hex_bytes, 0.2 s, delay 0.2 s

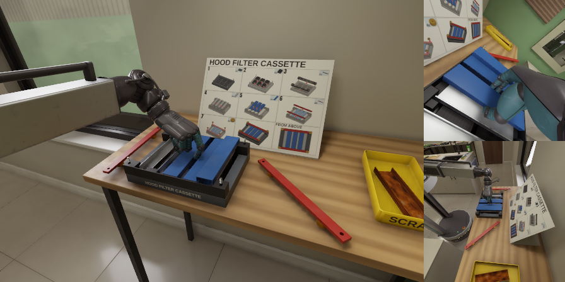R -86 362 563, 6 100 0, 91 -6 -40, 39, tips 15 18 122, 24 72 123, 6 72 123, -8 28 64, -17 31 57. Base. Camera 425, -3 50 86, 100 6 0

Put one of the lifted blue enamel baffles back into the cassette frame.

8047E6807800800800B9A7E273281B80C87081D7FB8618207FB7FF8198037FE7F4800800800
